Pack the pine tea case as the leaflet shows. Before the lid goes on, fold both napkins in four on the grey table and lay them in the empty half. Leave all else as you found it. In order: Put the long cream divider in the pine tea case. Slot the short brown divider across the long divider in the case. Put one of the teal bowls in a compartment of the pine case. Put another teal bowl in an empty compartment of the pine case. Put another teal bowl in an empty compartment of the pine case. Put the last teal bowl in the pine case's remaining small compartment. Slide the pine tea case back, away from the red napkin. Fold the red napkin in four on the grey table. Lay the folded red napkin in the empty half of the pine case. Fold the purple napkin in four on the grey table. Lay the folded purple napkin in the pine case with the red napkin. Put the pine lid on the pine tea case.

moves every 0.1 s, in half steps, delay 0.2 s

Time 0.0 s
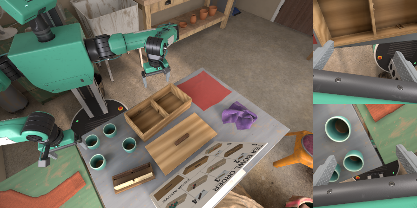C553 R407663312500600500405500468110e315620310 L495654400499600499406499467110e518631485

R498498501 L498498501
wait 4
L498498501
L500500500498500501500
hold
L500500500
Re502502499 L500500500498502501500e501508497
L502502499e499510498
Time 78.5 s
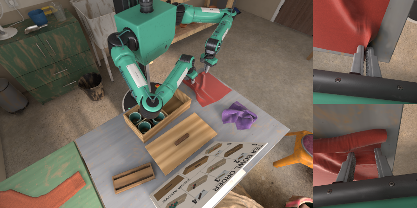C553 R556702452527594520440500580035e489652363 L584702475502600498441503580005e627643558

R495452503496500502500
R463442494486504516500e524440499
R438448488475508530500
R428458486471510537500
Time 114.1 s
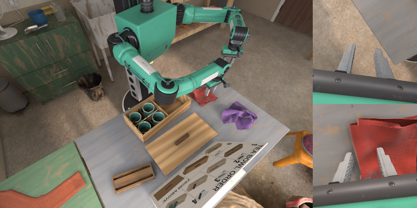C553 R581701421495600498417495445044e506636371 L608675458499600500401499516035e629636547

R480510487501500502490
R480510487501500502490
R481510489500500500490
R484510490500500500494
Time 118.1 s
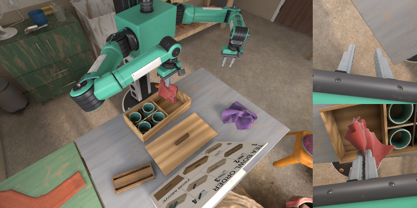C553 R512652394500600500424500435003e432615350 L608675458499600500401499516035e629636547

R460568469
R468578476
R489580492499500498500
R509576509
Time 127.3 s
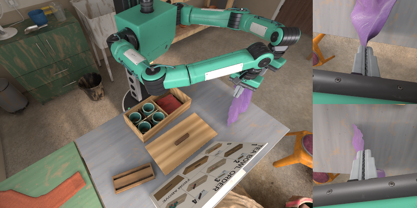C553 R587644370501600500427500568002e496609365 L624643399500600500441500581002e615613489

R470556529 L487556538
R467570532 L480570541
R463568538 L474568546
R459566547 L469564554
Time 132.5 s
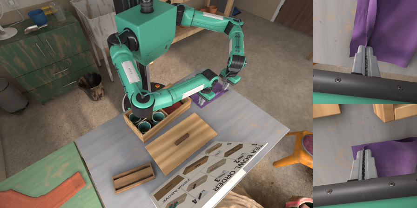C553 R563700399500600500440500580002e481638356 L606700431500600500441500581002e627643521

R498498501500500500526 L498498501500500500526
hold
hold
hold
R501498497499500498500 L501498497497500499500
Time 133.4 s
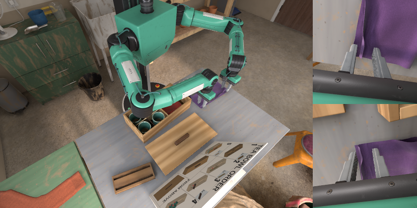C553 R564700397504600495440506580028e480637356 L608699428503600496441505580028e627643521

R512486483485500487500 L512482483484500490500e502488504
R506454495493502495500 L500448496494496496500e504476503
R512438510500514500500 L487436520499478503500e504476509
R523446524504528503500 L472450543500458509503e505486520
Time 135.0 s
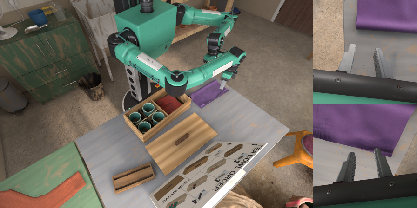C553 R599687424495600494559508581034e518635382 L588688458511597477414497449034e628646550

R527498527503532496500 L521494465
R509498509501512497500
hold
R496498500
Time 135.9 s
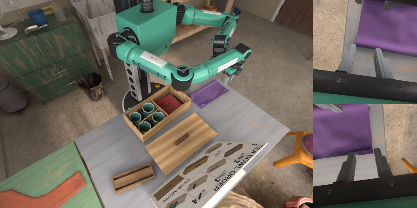C553 R608687432497600498581504558034e526636392 L594687449512597477418496442034e628645544

R499552503 L509552500
R500548500 L506546499500502500500
R501536497 L502536499500502500500
R502526495 L498526501
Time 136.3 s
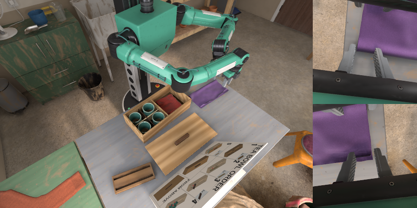C553 R608696433497600498582504557034e526640393 L596695449512597477417496444034e628648546

R501524493 L498522501
R499518494500500500490 L497516499500500500490
R495508494498500501500 L494510496500500500500
R495508494499500503490 L493510495500500500488
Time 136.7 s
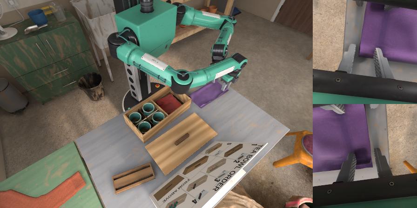C553 R608703432497600498582504557034e526644393 L597701449511596476417496445034e627651547

R492508493499500503490 L491510496
R492508493499500503493 L494510496502500499494
R492508493497500504493 L492510497502500499494
L494510496502500499495
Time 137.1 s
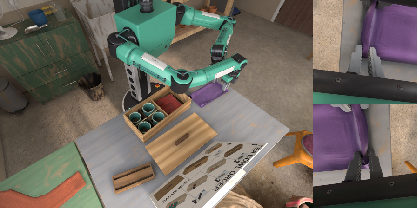C553 R608703431496600497582505557013e526644394 L595701449511596475417496445012e627652547

L495510498503500501495
L496510500501500502495
hold
hold
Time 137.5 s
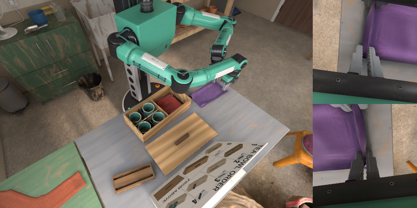C553 R607703431494600496582507557006e526643394 L595701448512596476417496445010e627652545

R486488489 L487490493
R475466481 L475470486e504484467
R463444474500500500490 L463448476e504478449
R451436473 L452436470
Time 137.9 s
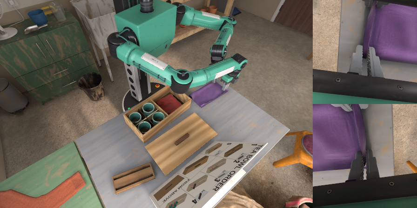C553 R606702430494600496582507557006e525643393 L594701448511596476417496445010e627652545

R439440463 L439440463
R430454454 L429454455
R426478450 L424478451
R424498451 L423500449
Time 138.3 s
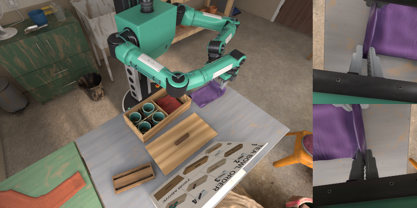C553 R597691423494600495582507557004e518638382 L585690441511596476417496445010e628648532

R428522453 L428522453
R433536455 L434534457
R443538461 L442536464e472522440
R452530470 L452532470
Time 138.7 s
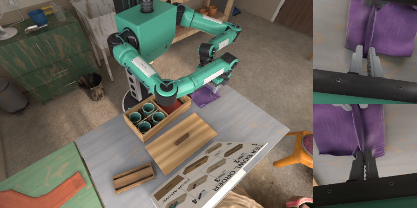C553 R583690413494600496582507557004e505638370 L570689431511597477417496444010e624650513

R471518483 L471518483
hold
L498498501
hold
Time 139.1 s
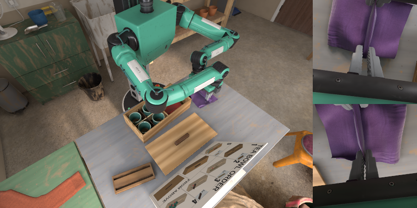C553 R573696406494600496582507557004e495641364 L561696424511597477417496445010e619654503

R498498501
hold
hold
R485496492 L487496493
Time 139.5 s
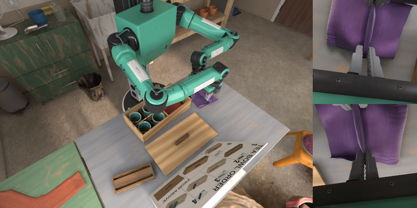C553 R573696406494600496582508557004e495641364 L561696424511596476417496445010e619654503

R471494483 L476494483
R462498477 L466498477
R462504477 L465506475
R468514480 L471516478
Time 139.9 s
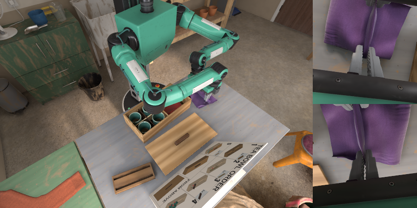C553 R571696404494600496582508557004e492641362 L559695423511597476417496445010e618654500

R478520487 L479520486
R488514495 L490516494
hold
R499498503 L498498501
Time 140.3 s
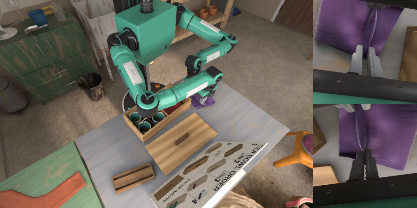C553 R564699400494600496582507557004e485642359 L553698418511597477417496445010e614657493

hold
hold
hold
L496498502
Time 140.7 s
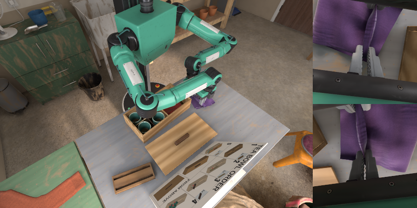C553 R564699400494600496582508557004e485643359 L552699417511596476417496445010e613657493

L495498503500500500518
hold
hold
hold
L496498500498500501500
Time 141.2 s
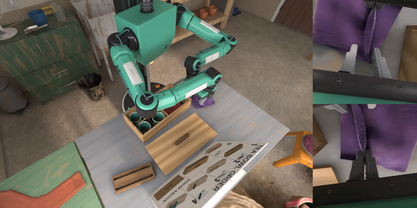C553 R564699399494600496582508557004e485643359 L552699417511597476417496445028e613657493

L484492495494500510500
L470488488488500521500
L466498486487500527500
L471506486487500527500
L482482491491500518500e504506512
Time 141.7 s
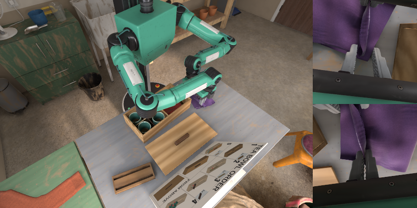C553 R564699399494600496582507557004e485643359 L549698416504596472417488445028e613659494

R497498499 L491446500
R487498495 L494420519
R479498493500500500524 L495412540
R483498497 L498416563
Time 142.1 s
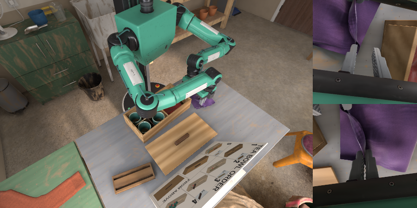C553 R564699399494600496582508557004e485643359 L545695414492594466420474446028e614661496

R491498500 L498424577
R484494495494500510500 L499436574
R471490486488500521500 L499448561
R467496483487500527500e526472507 L500470536
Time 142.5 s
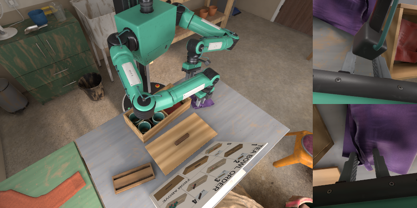C553 R561699398494600496582508557028e482643357 L544676425492594466420474446028e618653499

R471504486487500527500e525458505
R480480492491500518500e525436505
R494446501496502506504e512434501
R520430522503508492500e515454504
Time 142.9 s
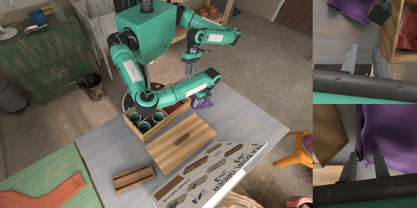C553 R555699395477597487579526556028e486637358 L544669434492594466420474446028e620649501

R545438545508516485507e523476511
R568454565510522479500
R582468575510526475504
R578480571508524476500
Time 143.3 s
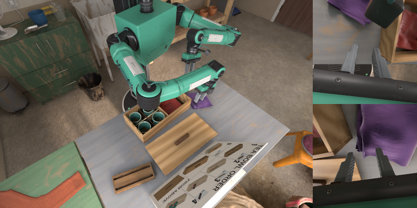C553 R558687399479597489582524552039e489626359 L544669434492594466420474446028e620649501

R562484557505520479500
R534490532
R511494513502504495500
hold
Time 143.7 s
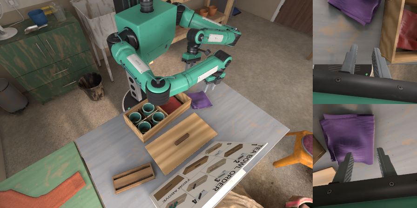C553 R574682413493600497592507538043e498627365 L544670434492594466420474446028e620649501

hold
R493526499500504500500
R488552499500508500500
R486568498500512500500
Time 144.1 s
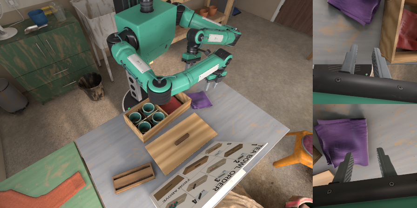C553 R575682414496600498593505536043e499627365 L544670433492594466420474446028e620649501

R487566497500512500500
R488558499500510500500
R491546500500508500500
R496536500
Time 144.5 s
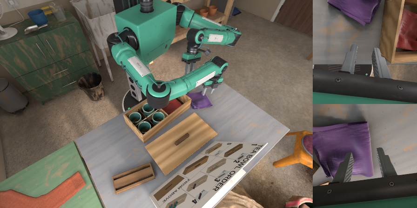C553 R573694414495600499596505529043e498633364 L544670433492594466420474446028e620649501

R497530499500502500486
R490516498500500500500
R482510495500500500473
R479510495
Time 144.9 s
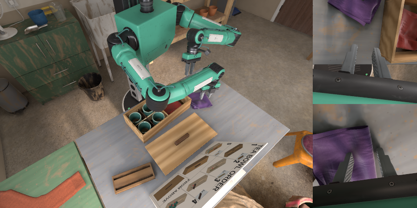C553 R572703414495600499597505526043e497638364 L544669434492594466420474446028e620649501

R480510496500500500492
R480510496501500502492
R483510497
hold
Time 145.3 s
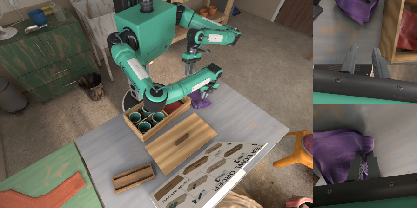C553 R569702413496600499597504525007e494638363 L544670434492594466420474446028e620649501

R491510500
hold
hold
R494484501
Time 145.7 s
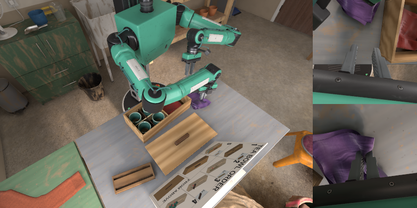C553 R568702412496600499597504525006e493638362 L544670434492594466420474446028e620649501

R490456498
R481428494498500501495
R467414492
R449408487
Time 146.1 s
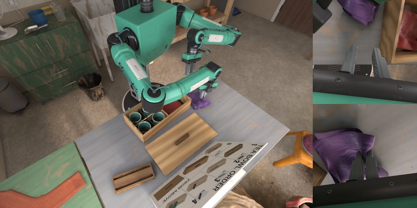C553 R566697412495600499597505525004e492636361 L544670433492594466420474446028e620649501

R438406484
R432406480
R432408480e438450479
R427410478
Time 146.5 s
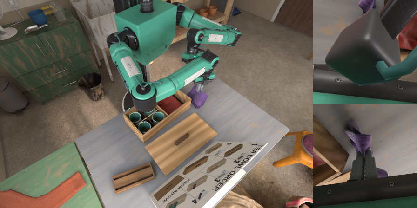C553 R556678408495600499597505525003e484627357 L544669433492594466420474446028e620649501

R420416477500496500500
R412430475502486499500
R403444472502474499500
R398458470501460497500
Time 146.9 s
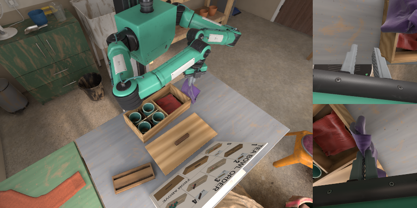C553 R541660403496600499596504527003e469617352 L544669433492594466420474446028e620649501

R395470469502452495500
R407484475503454496500
R425492479502462499500
R456496488502478499500
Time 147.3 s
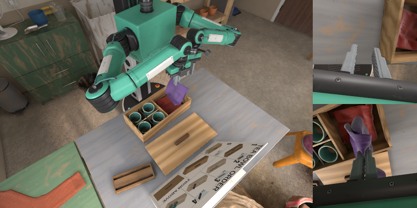C553 R520652396500600500585500553003e446616349 L544669433492594466420474446028e620649501

R486498498500492500500
R499500503
hold
hold
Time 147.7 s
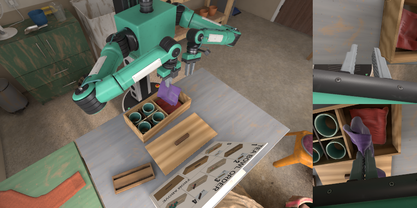C553 R512652394500600500576500564003e433618350 L544670433492594467420474446028e620649501

hold
hold
R502498504
hold
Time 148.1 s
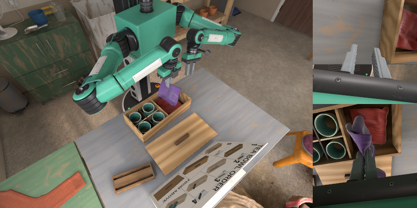C553 R512652394500600500577500564003e433618350 L544670433492594467420474446028e620649501

hold
hold
hold
hold
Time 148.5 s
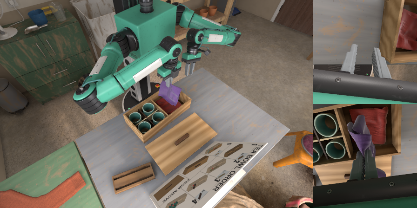C553 R512652394500600500577500564003e434618350 L544670433492594467420474446028e620649501

R499498503
hold
hold
hold
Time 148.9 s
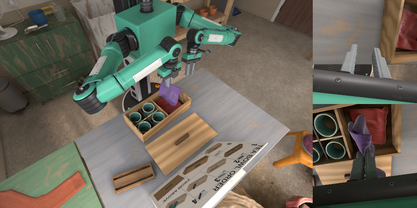C553 R512652394500600500577500564003e434618350 L544670433492594467420474446028e620649501

hold
hold
R489520496
R478546491
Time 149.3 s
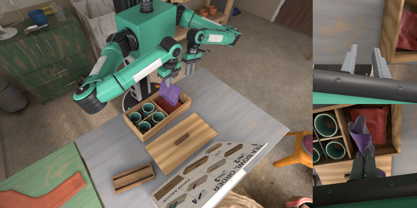C553 R512652394500600500577500564003e434618350 L544670433492594467420474446028e620649501

R470566484e450528507
R471570483 Le500496500
R488566495
R508562512500500500500
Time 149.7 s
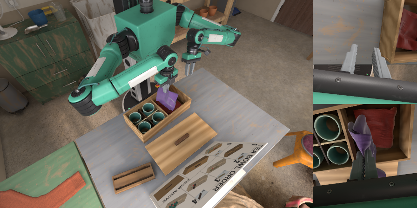C553 R508662391500600500577500564003e427622350 L544670433492594466420474446028e620649501

R529556526
R538550532
R539548534
R536550531
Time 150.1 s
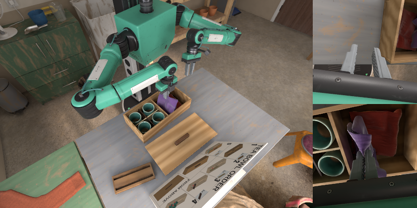C553 R510675394500600500577500564003e427627350 L544670433492594467420474446028e620649501

R529550528
R526550525
R521546521
R519540515502500499521
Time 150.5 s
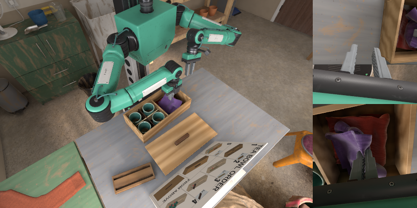C553 R517686400500600500577500564003e439633349 L544670433492594467420474446028e620649501

R510524511
hold
hold
R499494503499500498503
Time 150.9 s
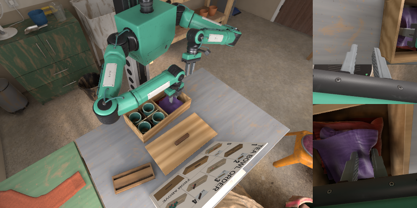C553 R520694402500600501577500564024e444638349 L544670433492594467420474446028e620649501

R503478505
R505456506500500500508
R504436504
R501426502498500501505e507460496
